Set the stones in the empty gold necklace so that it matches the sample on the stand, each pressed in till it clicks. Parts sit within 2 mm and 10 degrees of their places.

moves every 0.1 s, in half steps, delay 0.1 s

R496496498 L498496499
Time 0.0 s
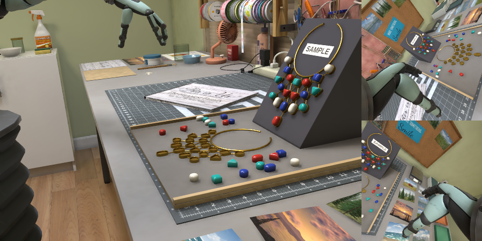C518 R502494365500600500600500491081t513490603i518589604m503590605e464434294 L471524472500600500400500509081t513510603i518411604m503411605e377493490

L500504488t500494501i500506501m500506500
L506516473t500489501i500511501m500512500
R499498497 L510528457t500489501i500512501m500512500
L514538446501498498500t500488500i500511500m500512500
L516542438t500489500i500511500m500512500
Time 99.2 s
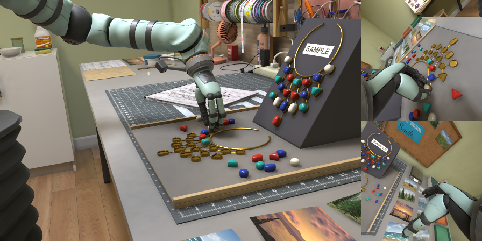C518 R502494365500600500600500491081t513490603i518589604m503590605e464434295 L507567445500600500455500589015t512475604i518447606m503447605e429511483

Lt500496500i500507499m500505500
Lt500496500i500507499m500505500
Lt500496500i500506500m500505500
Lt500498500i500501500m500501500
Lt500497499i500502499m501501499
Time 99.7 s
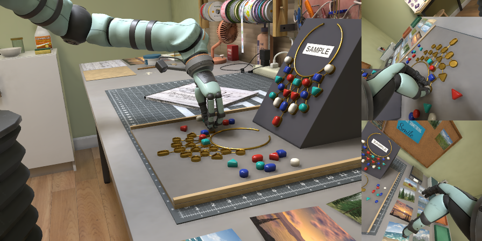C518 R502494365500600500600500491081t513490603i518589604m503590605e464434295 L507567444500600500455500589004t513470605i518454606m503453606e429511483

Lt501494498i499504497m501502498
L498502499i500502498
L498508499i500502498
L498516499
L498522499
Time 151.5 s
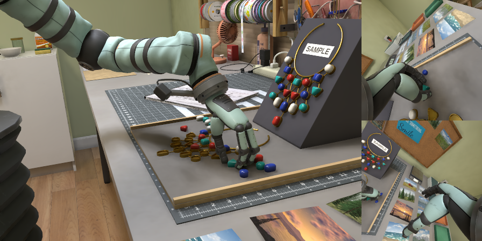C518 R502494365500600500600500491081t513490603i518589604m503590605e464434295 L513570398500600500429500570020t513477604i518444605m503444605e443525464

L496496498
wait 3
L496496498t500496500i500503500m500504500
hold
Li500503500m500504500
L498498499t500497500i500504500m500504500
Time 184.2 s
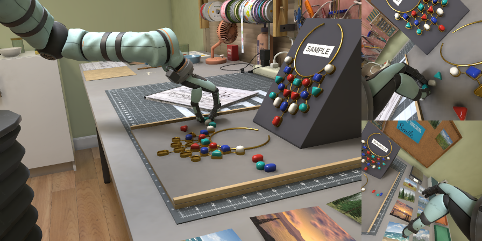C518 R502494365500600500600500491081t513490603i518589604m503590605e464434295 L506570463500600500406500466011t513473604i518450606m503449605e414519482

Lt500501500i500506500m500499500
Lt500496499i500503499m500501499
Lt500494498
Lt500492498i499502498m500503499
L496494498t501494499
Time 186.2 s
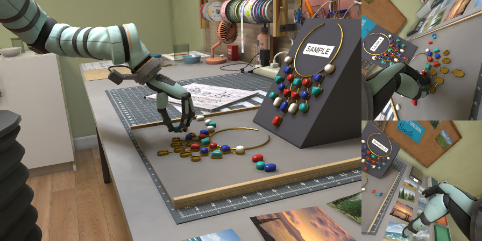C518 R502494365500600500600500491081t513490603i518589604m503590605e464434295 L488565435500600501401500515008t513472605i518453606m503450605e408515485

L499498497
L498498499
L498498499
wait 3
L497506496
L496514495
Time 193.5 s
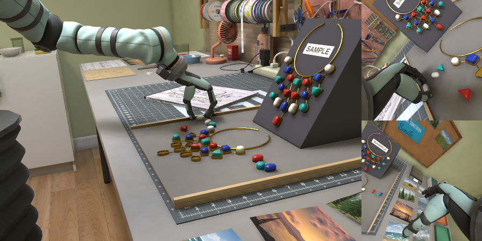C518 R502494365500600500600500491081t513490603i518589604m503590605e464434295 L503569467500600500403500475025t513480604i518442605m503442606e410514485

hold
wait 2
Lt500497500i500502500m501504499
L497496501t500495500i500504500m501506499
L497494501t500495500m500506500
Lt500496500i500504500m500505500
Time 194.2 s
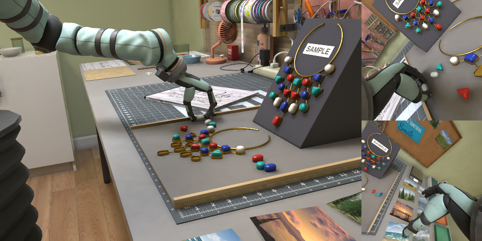C518 R502494365500600500600500491081t513490603i518589604m503590605e464434295 L503570467501600500403501475021t513478604i518444605m504445605e410515485

L498496499t500501500i500504500m499500500
Li500504500m500499499
Li500504501
Li500505500
Li500506500
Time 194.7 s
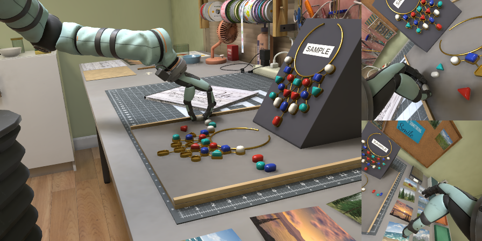C518 R502494365500600500600500491081t513490603i518589604m503590605e464434295 L503570467501600500403501475017t513477605i518449606m503447605e410514485

Lt500497499i500503499
Lt500494499i500503499m500501500
L498494499
L498490499
L498482499m500503499
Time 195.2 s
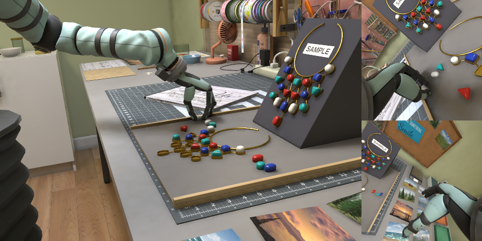C518 R502494365500600500600500491081t513490603i518589604m503590605e464434295 L503570467501600500403501475012t513475604i518454605m503446605e410514485

L497476496
L493472487
L490472476500498500500
L485478457500496500500
L477482437500496500500
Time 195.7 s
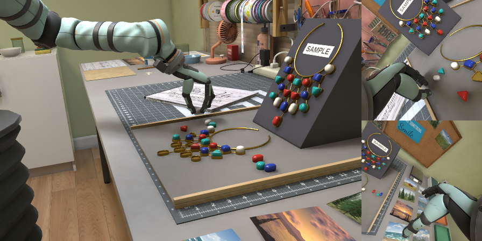C518 R502494365500600500600500491081t513490603i518589604m503590605e464434295 L502564464500600500403501475012t513475604i518454605m503446605e410512486

L471488420500494500500
L467494411500494500500
L466498408500496500500
L468506409499496502500t500496499i500502499m500504499
L473510421499494502500
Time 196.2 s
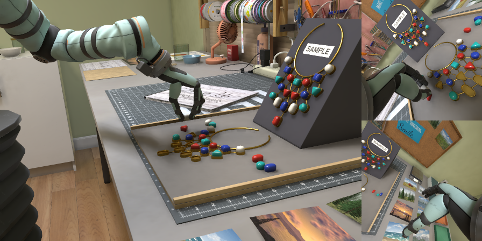C518 R502494365500600500600500491081t513490603i518589604m503590605e464434295 L494562443501600500405501470012t513475604i518454605m503446605e411522480

L477510435500494500500i500501500
L482506454
L488504473500498500500
L493502487m501503499
L497500494
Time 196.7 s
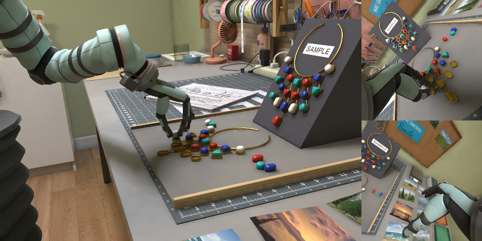C518 R502494365500600500600500491081t513490603i518589604m503590605e464434295 L489565427501600501406501466011t513474604i518455605m503447605e412533470

hold
L498498499
hold
hold
hold
L499506497500504500500
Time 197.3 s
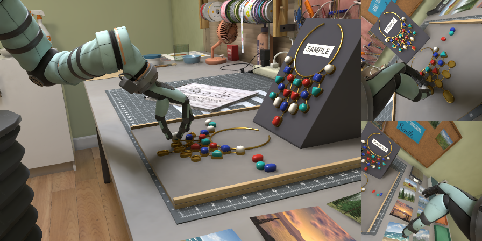C518 R502494365500600500600500491081t513490603i518589604m503590605e464434295 L489566427500600500406500466011t513474604i518455605m504447605e412533469

L502514496500506500500
L501512498
L500508500
hold
L498500499
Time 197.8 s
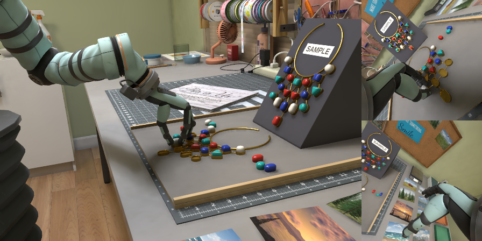C518 R502494365500600500600500491081t513490603i518589604m503590605e464434295 L489569426500600500405500468011t513475604i518455605m504447605e412533470

Lt499496499i500499500m500504499
hold
Lt499497499m500503499
L498498499t500499500i500500501m500501500
Lt500501500i500499500m500499500
L498496499t500501500m500498500
Lt500502500i500497500m500498500
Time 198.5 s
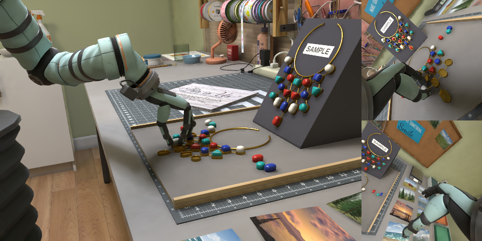C518 R502494365500600500600500491081t513490603i518589604m503590605e464434295 L489569426500600500405500468012t513476604i518456605m503446605e412533470

L498494499t500502500i500496500m500497500
Lt500502500m500498500
L498492499t500501500i500495500m500499500
L496488498t500499500i500493501m500501500
L496490500500498500500m500501500
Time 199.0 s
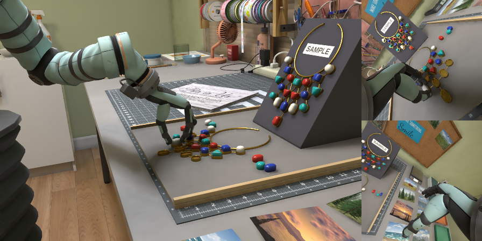C518 R502494365500600500600500491081t513490603i518589604m503590605e464434295 L489568427500600500405500468018t513478604i518450605m503443605e412533470

L493494501500494500500i500496500
Li500498500
hold
hold
Lt500495500i500504500m500505500
Li500505500
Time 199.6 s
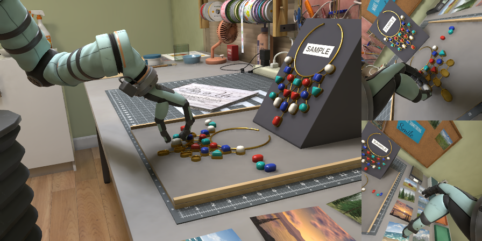C518 R502494365500600500600500491081t513490603i518589604m503590605e464434295 L488567427500600500406500466019t513477604i518445605m503444605e412534469

Li500505500m500505500
Lt500496500i500505500m500506500
Lt500496500i500505500m500501499
Lt500496500i500505500m500500499
Lt500501500i500505500
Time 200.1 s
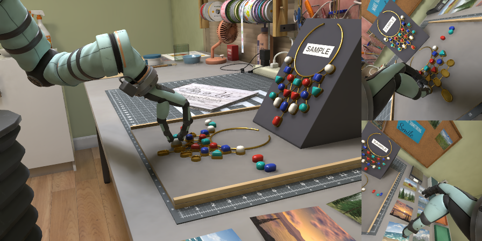C518 R502494365500600500600500491081t513490603i518589604m503590605e464434295 L488567427500600500406500466008t513471605i518452606m503449606e412534469

Lt500499500m500502500
L498498499t500495498i499503498m500503499
Lt500493498m500504499
L498502499m500503499
L496510498
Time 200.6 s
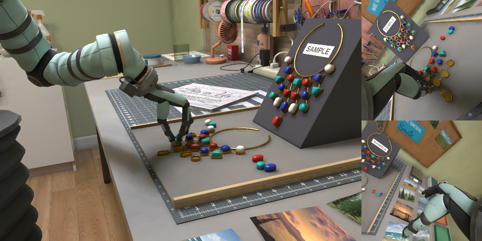C518 R502494365500600500600500491081t513490603i518589604m503590605e464434295 L489567427500600500406500466004t513469604i518455605m503449606e412534469

L496516498i500503499
L497522501t501495498
L497524501m501504499
hold
L499514502
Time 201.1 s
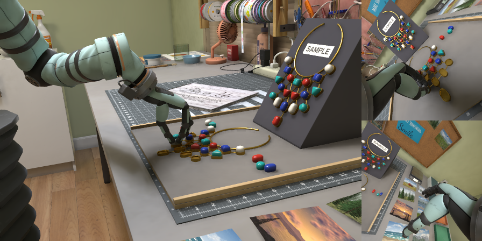C518 R501494364500600500600500491081t513490603i518589604m503590605e464434295 L488568426501600501406501466004t513468603i518456604m503447606e411534469

L499502502
L499496502e503496506
L497496501
hold
hold
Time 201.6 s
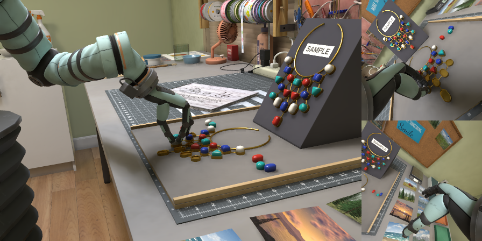C518 R502494365500600500600500491081t513490603i518589604m503590605e464435295 L488568426500600500406500466004t513469603i518456604m503448606e412533470

hold
Lt500495499
Lt500496499i500501499m500504498
L498496499t500501500i500496500m500501498
Lt500507501i500490501m500497499
L498494499t499509501i500489501m500496500
L498490499t499510501i500491501
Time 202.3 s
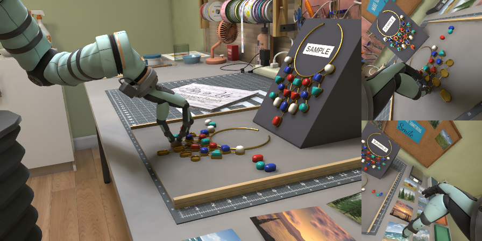C518 R502494365500600500600500491081t513490603i518589604m503590605e464434295 L488568427500600500406500466007t513469604i518452604m503447605e412533470

L498480499t500506500m500498500
L500472504500496500500t500502500
L501468514500492500500
L506472535500484500500
L512480561500472500500
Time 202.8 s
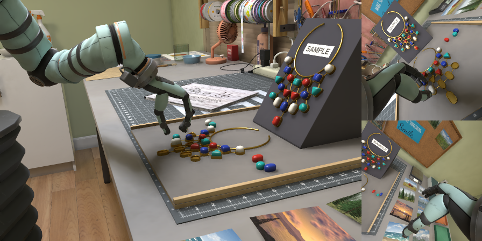C518 R502494365500600500600500491081t513490603i518589604m503590605e464434295 L489563428500600500407500463022t513478604i518444605m503444605e412533470

L514490574500466500500e496494507
L513502571500466500500e497496505
L511506559503470499500
L507506541503476499500
L504502523501486498500
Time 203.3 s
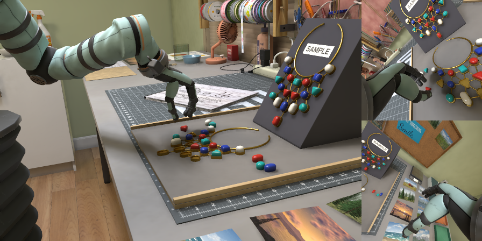C518 R502494365500600500600500491081t513490603i518589604m503590605e464434295 L492562447500600500422500438022t513478604i518444605m503444605e411533471

L501500507
hold
hold
hold
hold
L498522499
